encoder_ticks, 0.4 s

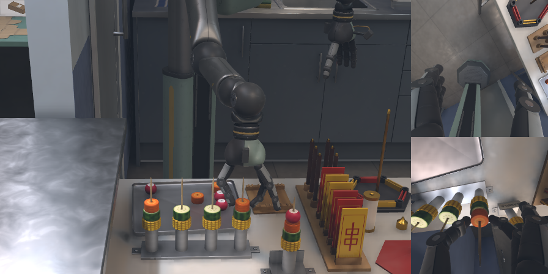R joints 34 31 31 53 -8 -85 -67, 555 -714 138, 12 -20 -97, 85 53 -1, 31, tips 0 -25 145, 23 79 145, 0 24 146, -23 79 145. L joints 113 -1 -115 93 -63 21 -85, 481 -62 280, 0 0 -100, 0 -100 0, 126, tips 0 76 145, 23 -74 147, 0 -74 147, -23 -74 147. Torso joints 839. Base. Camera 1195 -1807 855, -52 75 -41, 82 57 2
2433,2404,2405,2655,1962,1080,1287,31,0,-25,145,23,79,145,0,24,146,-23,79,145,3331,2032,735,3111,1335,2288,1080,126,0,76,145,23,-74,147,0,-74,147,-23,-74,147,839,0,0,2048

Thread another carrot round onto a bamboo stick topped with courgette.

2388,2374,2442,2747,1941,1038,1274,38,0,-28,145,23,85,142,0,27,146,-23,85,142,3331,2032,736,3113,1335,2287,1081,126,0,76,145,23,-74,147,0,-74,147,-23,-74,147,839,0,0,2048
